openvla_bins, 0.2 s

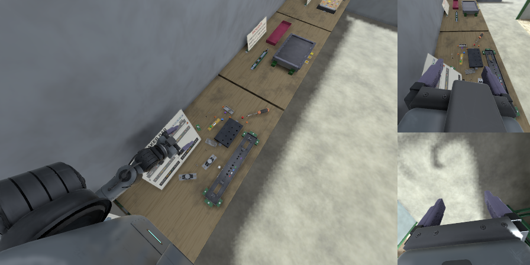R 607 746 622, 0 40 91, -75 -61 27, 94. L -75 17 686, 58 -43 69, 70 70 -15, 94. Base. Head 37 66. Camera 1035, 0 -40 -92

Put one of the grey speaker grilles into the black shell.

128 128 128 128 128 128 255 128 128 128 128 128 128 255 129 127 131 128 128
